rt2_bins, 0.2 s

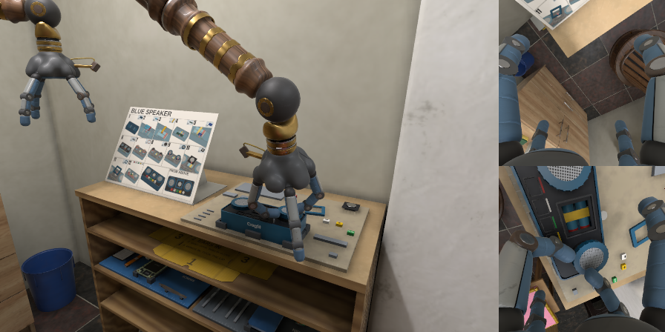R 558 -413 67, 29 -6 -95, 33 -93 16, 27, tips 0 -27 161, 115 0 177, 0 20 157, -121 0 175. L 609 297 262, 0 0 -100, 0 -100 0, 195, tips 0 110 179, 110 0 179, 0 -110 179, -110 0 179. Camera -52 -509 373, 91 29 -29, 30 -95 1

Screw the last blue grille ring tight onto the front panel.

0 128 127 128 128 128 128 230 128 130 128 128 128 128 128 125 127 128 128 128 128 127 128 128 128 128 0 128 128 128 128 128 128 128 128 128 128 128 128
